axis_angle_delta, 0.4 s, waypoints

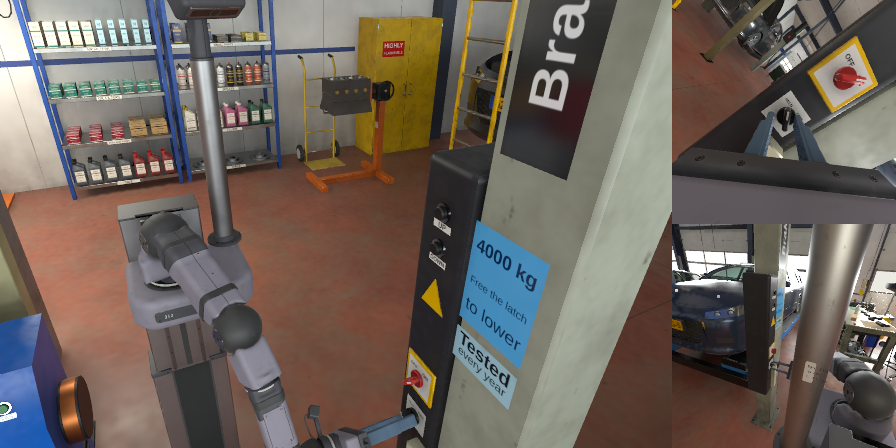R 473 404 895, 1 100 -1, 70 0 72, 36. Camera 988 -21 1737, -80 38 -47, 43 90 1

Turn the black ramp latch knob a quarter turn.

position: 0.0 -2.4 0.3; rotation: 0.43 -0.90 -0.11 0.4; gripper: 5.0
